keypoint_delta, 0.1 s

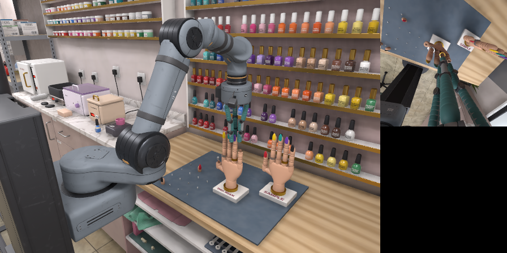R 152 375 852, 2 100 4, 90 -4 44, 16. Base. Camera 620, -1 36 93, 100 2 0

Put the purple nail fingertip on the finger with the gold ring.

R500503501506501502496501496 B500500500
